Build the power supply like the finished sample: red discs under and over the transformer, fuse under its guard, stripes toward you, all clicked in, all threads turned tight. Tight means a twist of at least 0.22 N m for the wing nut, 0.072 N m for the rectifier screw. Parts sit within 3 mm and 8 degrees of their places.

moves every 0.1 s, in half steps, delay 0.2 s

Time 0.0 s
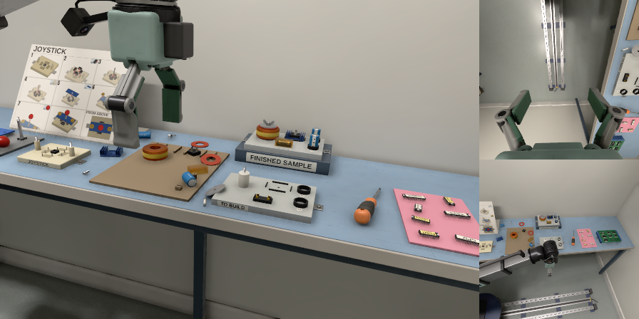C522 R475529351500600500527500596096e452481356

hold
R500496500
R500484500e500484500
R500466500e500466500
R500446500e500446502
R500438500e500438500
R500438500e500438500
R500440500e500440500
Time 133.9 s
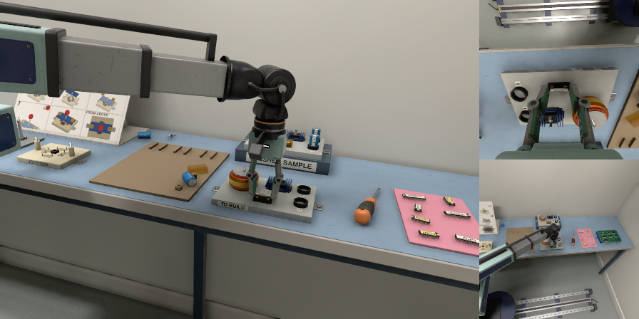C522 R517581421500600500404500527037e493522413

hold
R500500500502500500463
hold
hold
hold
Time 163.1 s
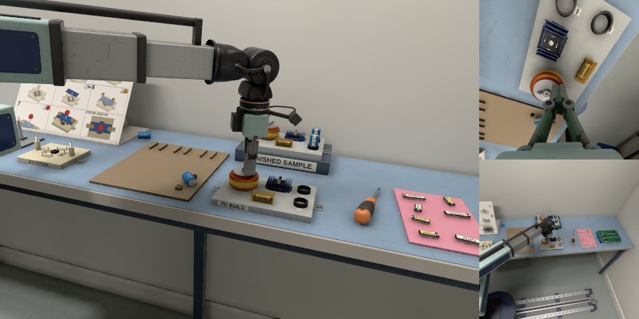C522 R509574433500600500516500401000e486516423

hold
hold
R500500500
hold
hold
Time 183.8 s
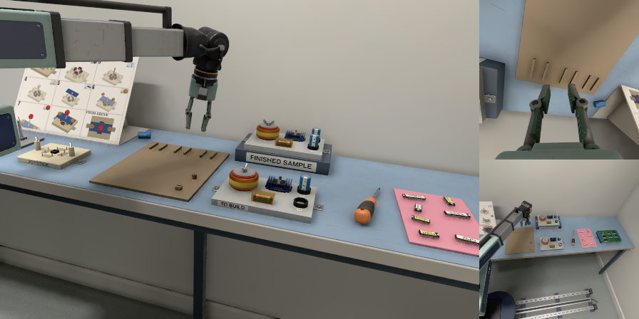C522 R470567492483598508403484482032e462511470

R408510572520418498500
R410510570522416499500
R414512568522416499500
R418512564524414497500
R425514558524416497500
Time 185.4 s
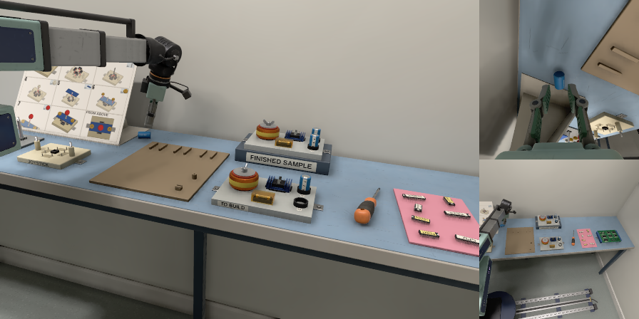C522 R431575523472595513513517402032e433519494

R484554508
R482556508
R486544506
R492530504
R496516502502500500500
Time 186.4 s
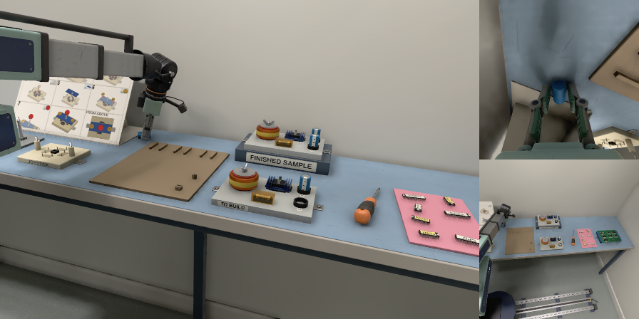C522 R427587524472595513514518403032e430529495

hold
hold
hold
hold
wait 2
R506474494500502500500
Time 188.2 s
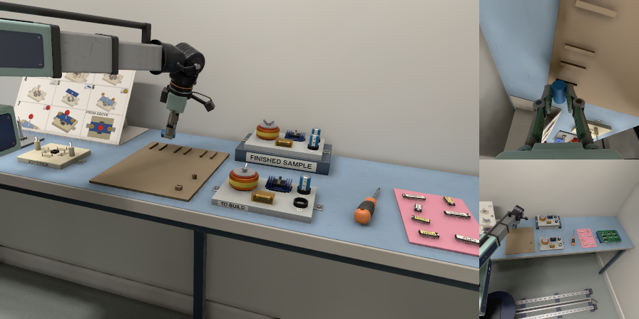C522 R454577499475595518496518402024e451520470

R592512410500516500500
R584516418500516500500
R570528432500516500500
R553536449500514500500
R531536471500510498500
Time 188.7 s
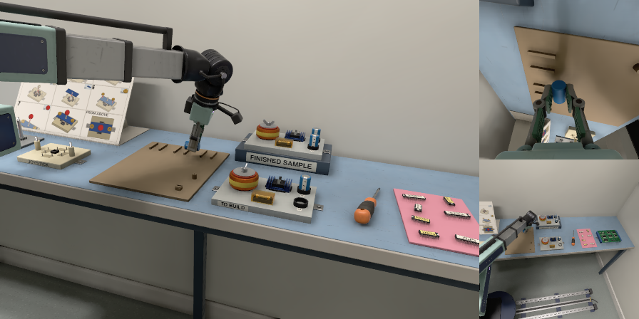C522 R474578479477595521485518403024e467522452

R512526488
hold
R500506500
hold
hold
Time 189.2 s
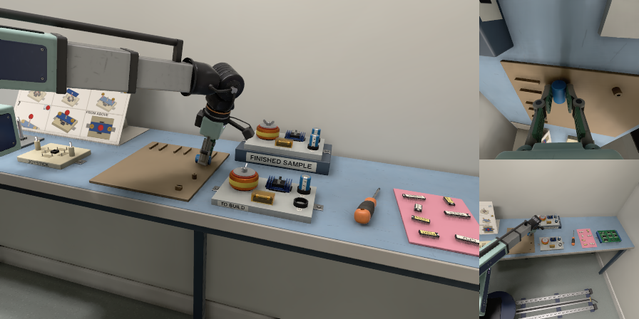C522 R481585472478595523479518404024e472527446

hold
hold
R500500500500500500511
hold
hold
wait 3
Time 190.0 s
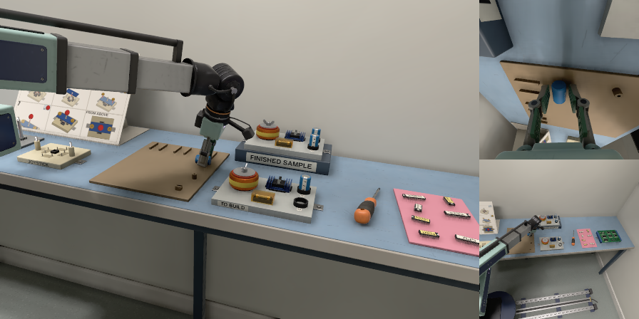C522 R481585472479595523479518404035e472527446

hold
R500476500496500496500
R498454502492500488500
R490448504483502466500
R480462506475502441500
R470478509470502425500
R462486511466500419497
R460490513466500419500
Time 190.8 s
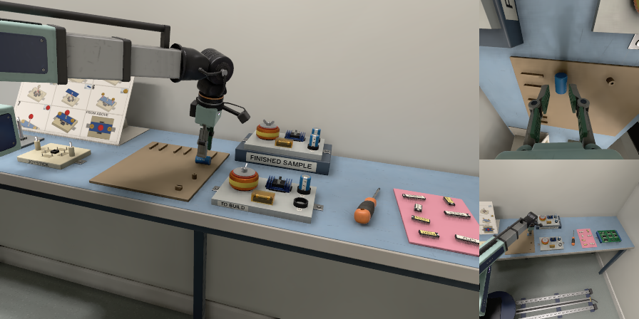C522 R480578473495599514480513403035e463519450

R458492515464500421500
R460494515466502421500
R464496513464502421500
R474502509466502419500
R486506506466500425500
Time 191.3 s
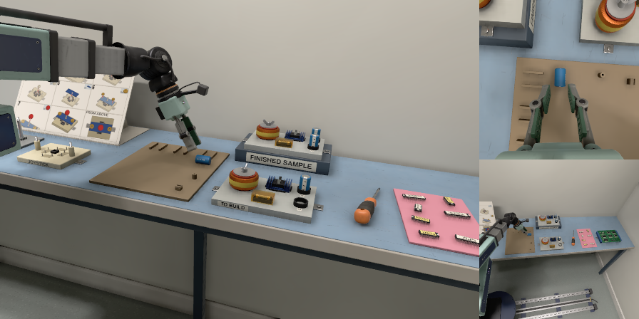C522 R471576475550586489483498401032e427524462

R496504504477500445500
R500502502
hold
hold
R500500500
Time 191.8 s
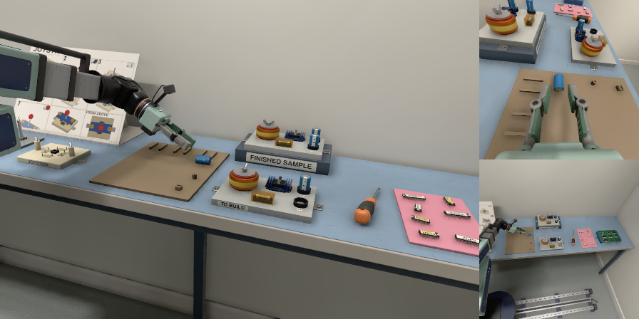C522 R468576477583550475479486403032e409541470

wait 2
R514514496
R526528491
R536540487
R536540487
R530532491
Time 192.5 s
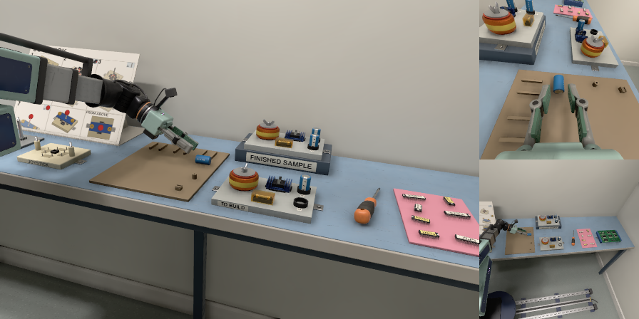C522 R470579476583550475479486403032e410543470

R520522494
R510512498
hold
hold
R500500500498500500468
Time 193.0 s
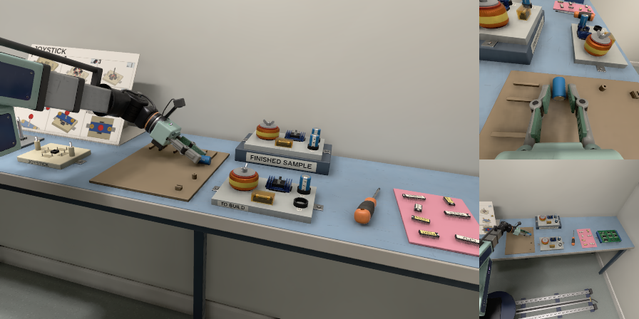C522 R475585474583550475479486403032e415548469

hold
hold
hold
hold
hold
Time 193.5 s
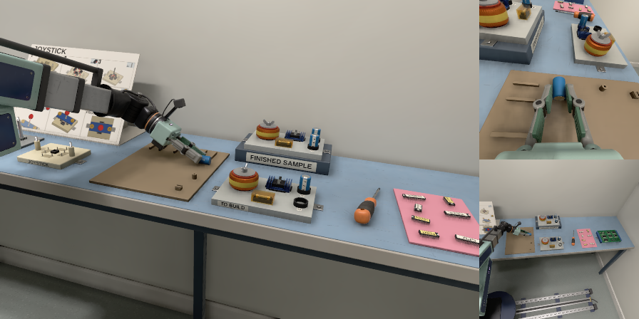C522 R475585474583549474479485403024e416548469

R502472498512508500500
R502444496526518501500
R508424492546532499500
R512426488560544497500
R520438482570554498500
R527450479572560498500
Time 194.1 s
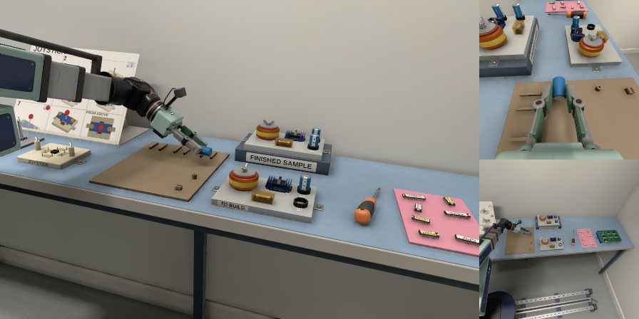C522 R476578474581553474470498405023e417541468

R533462473570566498500
R537468471568568496500
R541474467566570496500
R543480465564572494500
R545484463562574494500
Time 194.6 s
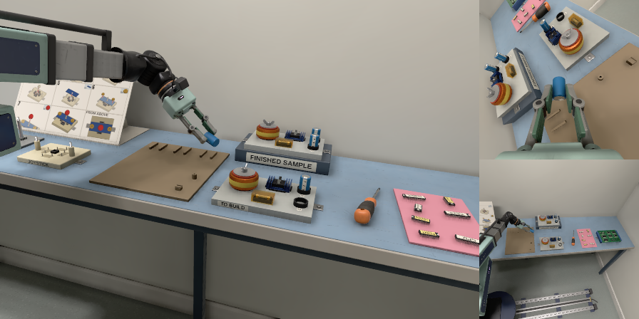C522 R482566468568567471431545443023e427525466

R547486463558578493500
R549488461554580495500
R549490459552580495500
R551492459550582493500
R551494457546584493500
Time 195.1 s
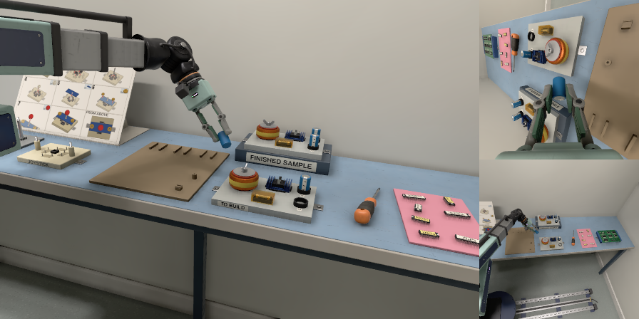C522 R492563460554578469420559511023e442517461

R553494457542586493500
R553496457538588493500
R553496457536590491500
R553498457532590491500
R553500457528592491500
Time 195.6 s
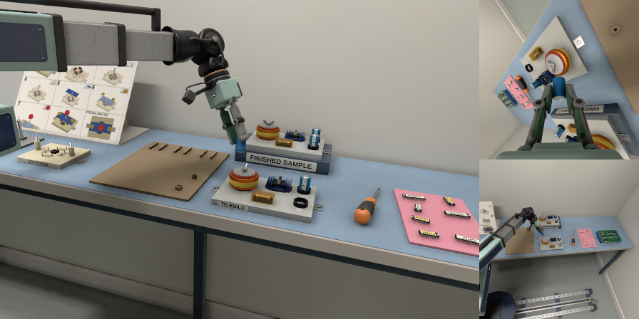C522 R503562451537587467451549573023e460512455

R553500455526592491500
R553502455522594491500
R553502457520594490500
R553502457514594490500
R553504459512594490500
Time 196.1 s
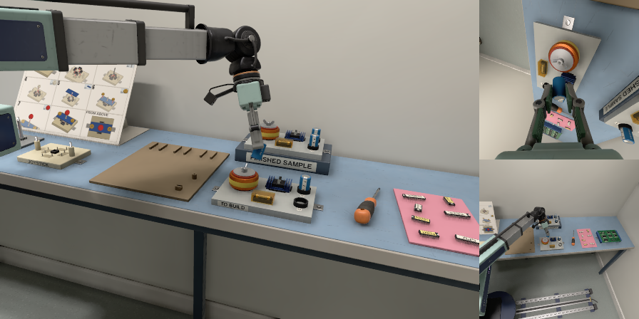C522 R514562441520592465514532594023e480509449

R551504459508596488500
R549506459504596488500
R547508459500596488500
R545510461496596490500
R545512463494596490500
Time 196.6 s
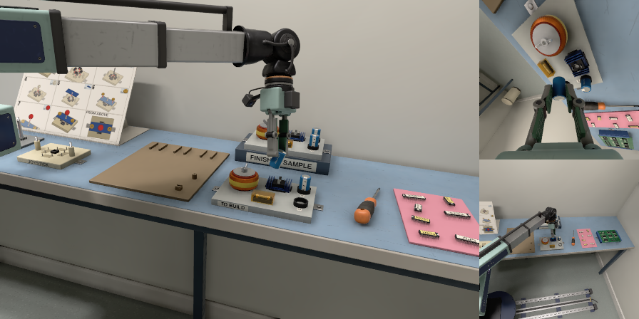C522 R525563433502593465574522563023e500509443

R543514465490596488500
R541516469486596488500
R537520471482596488500
R531524473478594489500
R527532477476592489500
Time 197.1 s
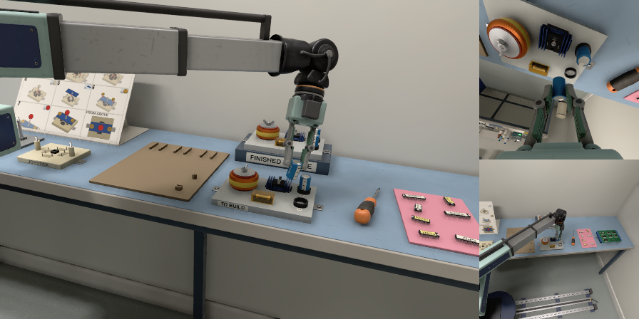C522 R534565426486592464598517505023e519512437

R520540482474588489500
R514546488472582489500
R508536494480556492500
hold
R500504498
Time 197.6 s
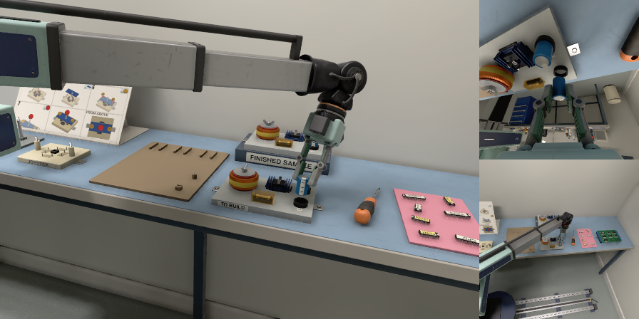C522 R539573421467587464577503436023e534521433

R498500498500502500500
R500500500
hold
hold
R500502500500496500500
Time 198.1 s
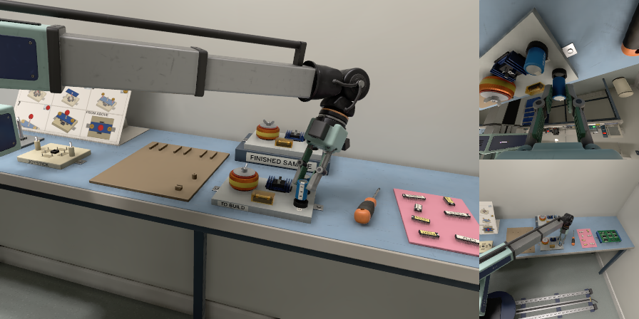C522 R540575420465587464572500430023e536524433

R502508500500494500500
R502516500500494500500
R502522500
R500518500
hold
hold
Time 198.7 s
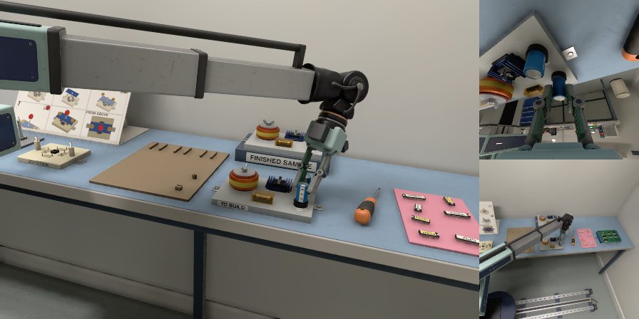C522 R540577420466586463574500432023e536525433

hold
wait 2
R500506500
R500512500
R500518500
R500520500
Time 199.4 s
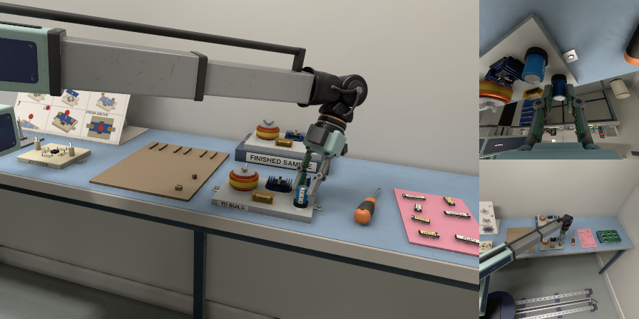C522 R540579420466587463574500432023e536527433

hold
hold
hold
hold
R500508500
R500498500
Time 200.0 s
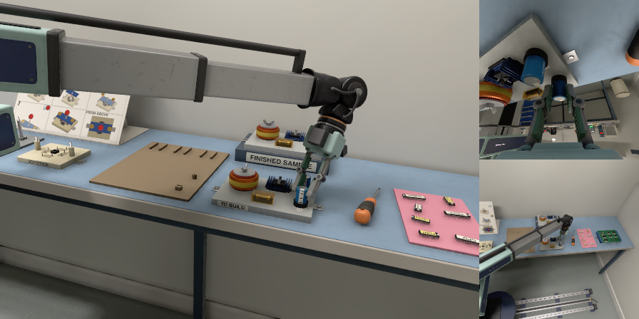C522 R540579420465586462574500432023e536528434

R500496500
hold
hold
hold
hold
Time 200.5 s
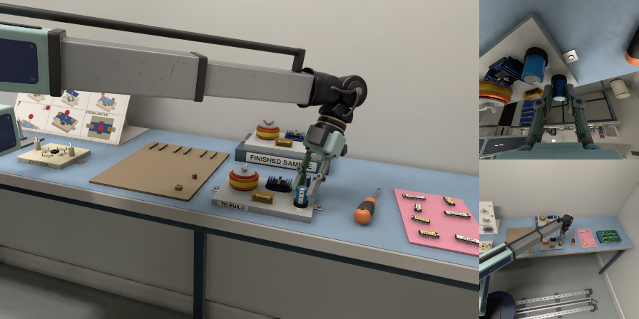C522 R540579420466586463574500432023e536527433

hold
hold
R502500502
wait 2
R500494502
R500488502
R500488502
hold
R500506500
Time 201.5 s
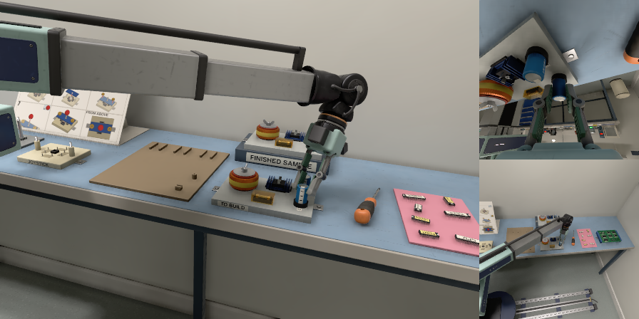C522 R540577421466587463574500432023e536526434

R500514500500500500510
R500514500
hold
hold
hold
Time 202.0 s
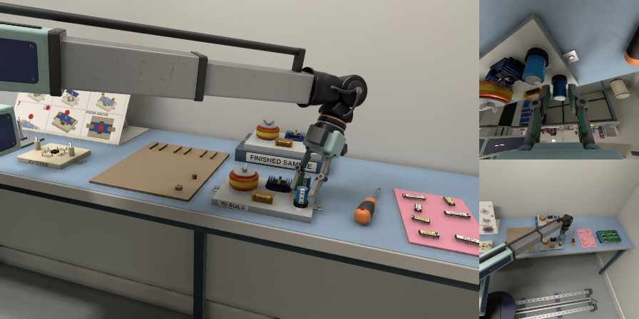C522 R540579421466586463574500432034e536527434

hold
R506474506
R512450510504500496500
R506448506521502478500
R494468494541506459466
R482492480555508445500
R481506478559510443500
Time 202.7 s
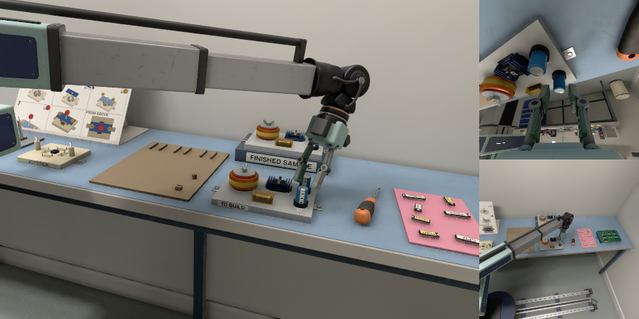C522 R541573422469589466574500432034e535521433

R486516486543506459500
R492520492
R498518498
hold
hold
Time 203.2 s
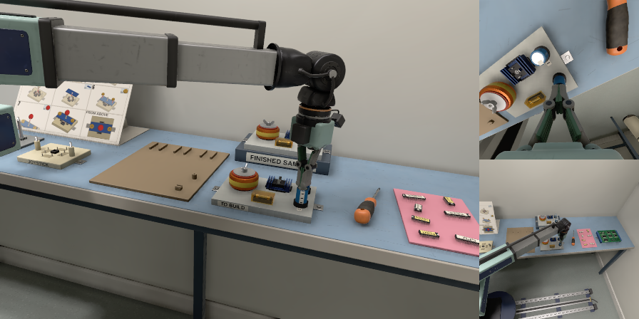C522 R538573419498600498570500429000e515516413

hold
hold
R500510500
R500516500
R500524500
R500530500
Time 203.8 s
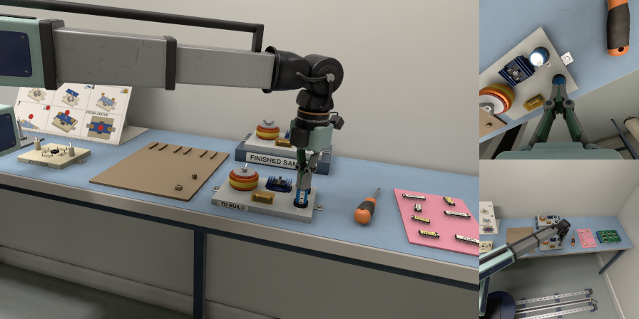C522 R538575419500600500570500429000e514516413

hold
hold
hold
R500502500
R498474500
R488440496
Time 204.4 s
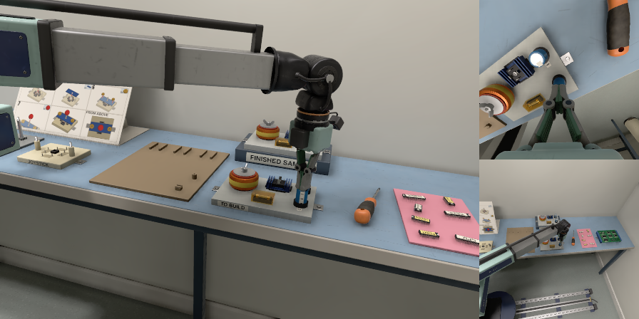C522 R538575419500600500570499429000e514517413

R474408493
R456404487
R454426489
R466458491
hold
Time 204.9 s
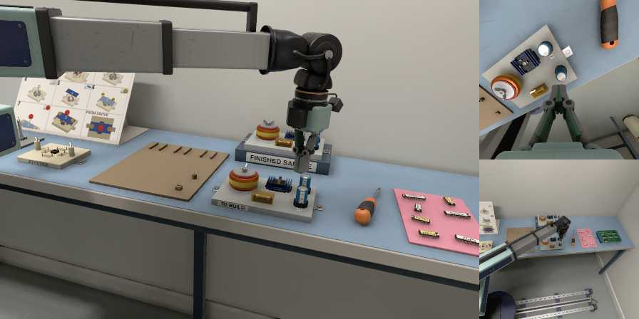C522 R536565418500600499570500429000e511506412

hold
hold
R518512504500504500500
R534528507500506500500
R544546509502508500500
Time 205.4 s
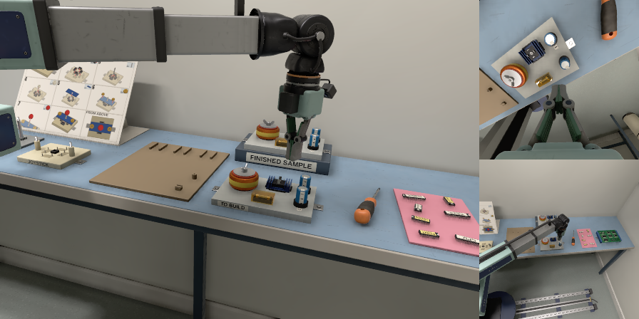C522 R531557417500600499570500429000e507501411

R540554509502508500534
R524540507
R512522504
hold
hold
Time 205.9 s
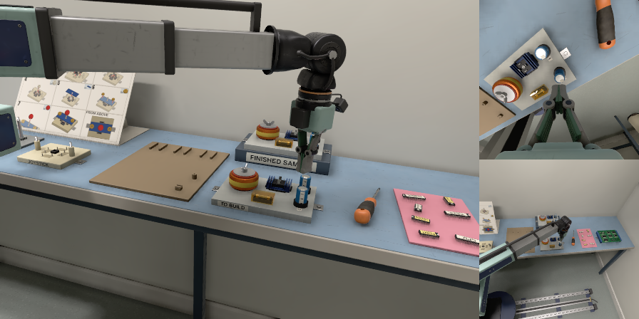C522 R537565418500600500567500425000e514508412

hold
hold
hold
R500520500
R500540500500500498500
R500556500
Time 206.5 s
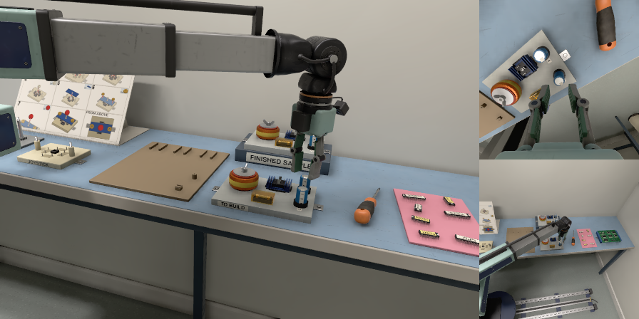C522 R538566418500600500566500425034e514509412

R500556500
R500546500
R502530500
R500516500
hold
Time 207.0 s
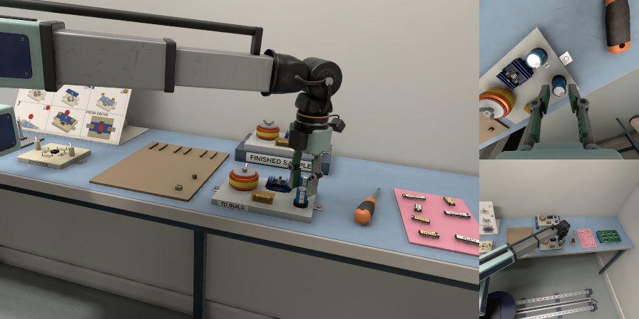C522 R538577418501600500566500425034e514518412

hold
R500500500502500500466
hold
hold
hold
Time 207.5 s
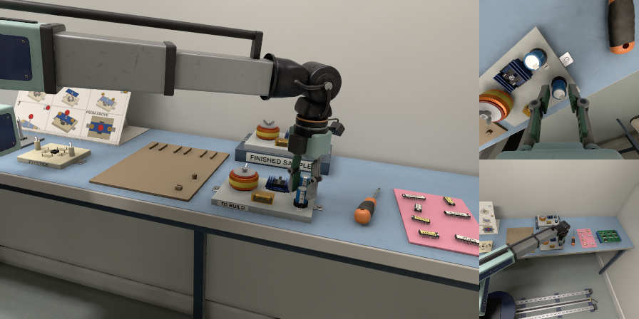C522 R538578418501600501566500425032e514519412

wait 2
R500494500
R500490500
R500484500
R500480500
hold
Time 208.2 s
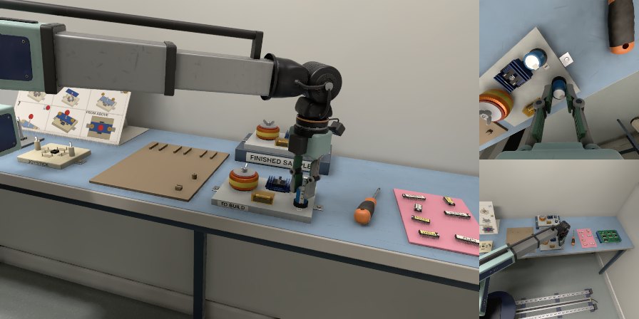C522 R538577418501600501566500425023e513519412

R500496500
hold
hold
R500502500498514500500
R500506500500526500500
R500510500500526500500
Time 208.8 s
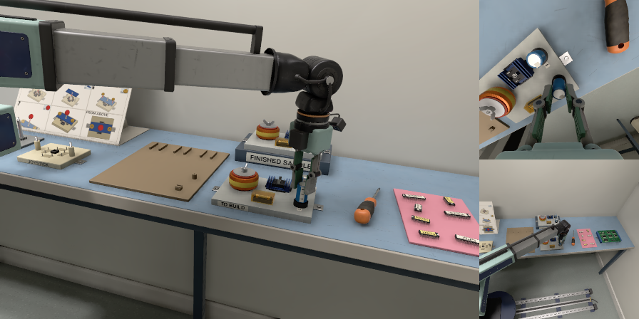C522 R538575418501600501566500425023e514517412

R500512500
R500510500
hold
hold
hold
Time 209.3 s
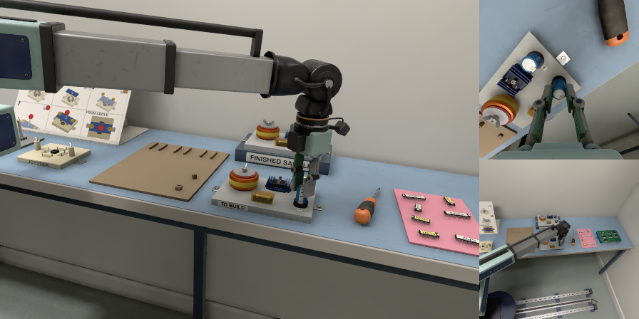C522 R538577418501600501556500417023e514519412

R500506500
R500514500
R500520500
R500524500
R500526500
hold
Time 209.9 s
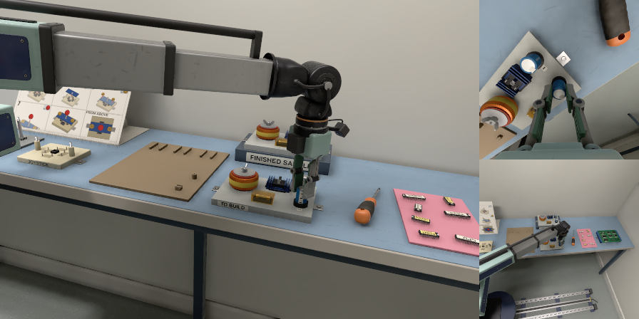C522 R538578418501600501556500417023e514519412

hold
hold
R500508500
R500498500
R500496500
hold
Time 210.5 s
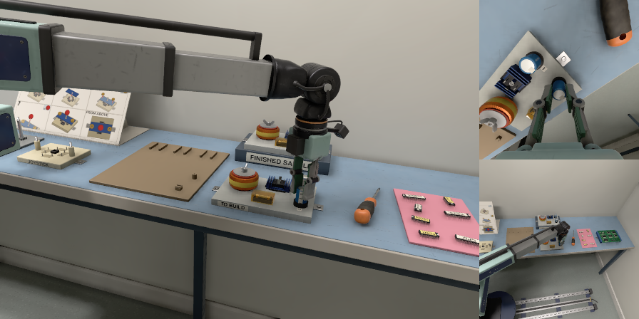C522 R538579418501600501556500417023e513520412

hold
R500498500
R500498500500500500510
hold
hold
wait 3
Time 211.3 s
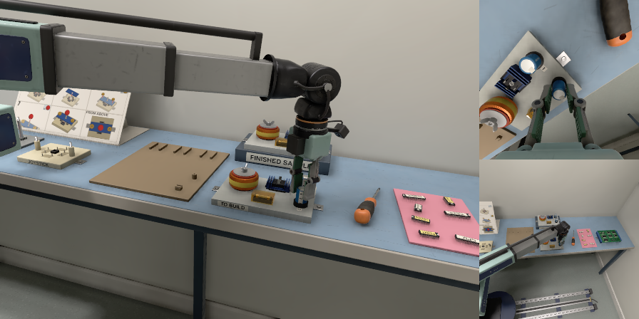C522 R538578418501600501556500417033e513520412

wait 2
R500476500
R498448498
R484420496
R466408491
R452408487
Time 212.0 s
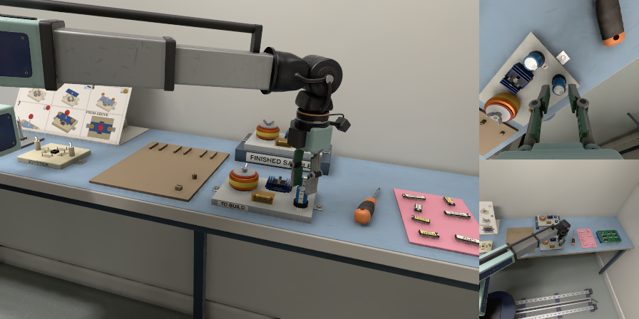C522 R538575418501600501556500417034e513517412

R446414485500500500527
R450426487
R460438489
R474460493
R488480498
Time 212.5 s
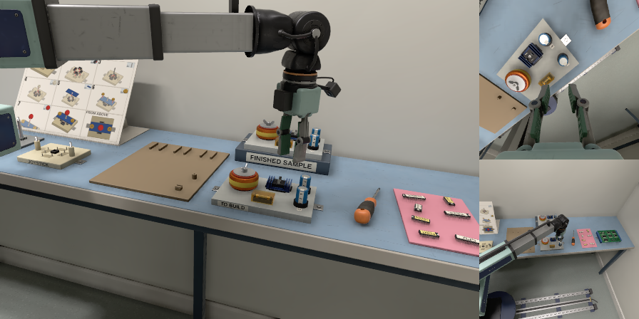C522 R528555416501600501556500417039e504500409

hold
hold
hold
hold
hold
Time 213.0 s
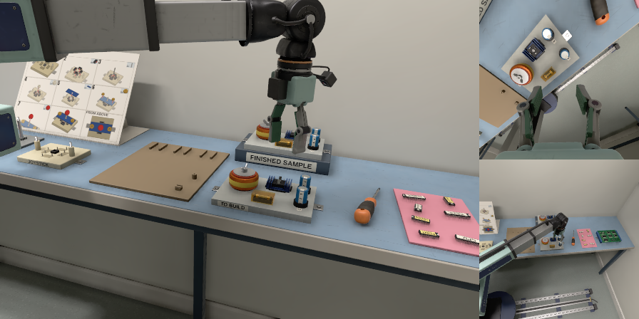C522 R526551415501600501556500417060e501496408

hold
hold
hold
hold
hold
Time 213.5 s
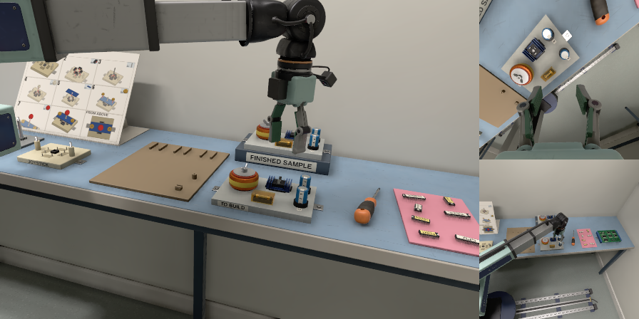C522 R526551415501600501556500417060e501496409

done
